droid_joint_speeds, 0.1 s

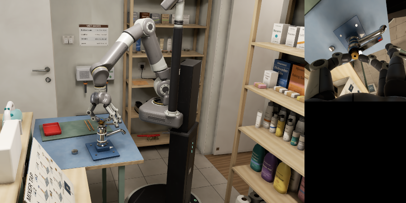R joints -31 16 35 117 -26 60 -140, 265 400 187, -4 0 -100, -97 -25 4, 17, tips 0 -22 158, 30 95 176, 0 18 160, -30 95 177. Torso joints 773. Base. Camera -563 1661 834, 37 -87 -33, -91 -40 5

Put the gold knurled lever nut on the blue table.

[0.00, 0.01, 0.00, -0.01, -0.01, 0.01, -0.07, 0.99, 0.000, 0.000, 0.000, 0.000, 0.000, 0.000, 0.000, 0.000, 0.000, 0.000, 0.000, 0.000, 0.000, 0.000, 0.000, 0.00]
